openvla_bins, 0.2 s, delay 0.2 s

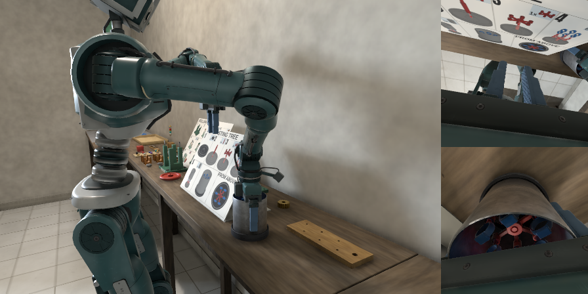R 89 215 873, 2 98 19, 9 18 -98, 101. L -26 -62 1060, 3 98 19, 47 15 -87, 25. Base. Camera 425, -2 -98 -19

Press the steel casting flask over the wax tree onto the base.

128 128 128 128 128 128 255 128 128 128 128 128 128 58 128 128 128
